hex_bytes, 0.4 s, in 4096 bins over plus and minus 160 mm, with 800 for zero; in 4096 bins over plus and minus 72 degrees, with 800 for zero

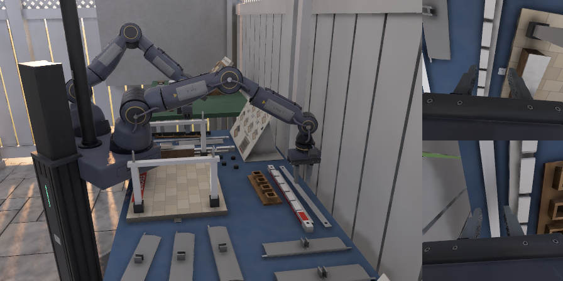R 329 590 1124, 0 100 0, -99 0 -13, 35. L -125 510 1518, 0 100 -1, 16 0 -99, 51. Base. Camera 1428, -1 35 94, 100 2 0

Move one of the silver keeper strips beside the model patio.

800800800800800800ADF824787B177FE7F583E88C800800800
